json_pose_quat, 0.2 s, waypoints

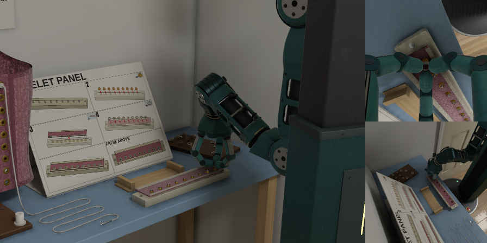R 349 72 785, 0 0 -100, -79 62 0, 10, tips 0 -14 137, 11 7 137, -11 6 136. Base. Camera -1028 729 1391, 88 -36 -30, -37 -93 3
{"arm": {"position": [0.349, 0.072, 0.785], "rotation": [0.002, 0.437, -0.899, 0.000], "gripper": 0.010, "thumb": [0.000, -0.014, 0.137], "index": [0.011, 0.007, 0.137], "middle": [-0.011, 0.006, 0.136]}, "base": [0.000, 0.000, 0.000]}

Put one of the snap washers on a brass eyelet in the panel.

{"arm": {"position": [0.349, 0.072, 0.775], "gripper": 0.007, "thumb": [0.000, -0.015, 0.137], "index": [0.012, 0.007, 0.137], "middle": [-0.012, 0.006, 0.136]}}
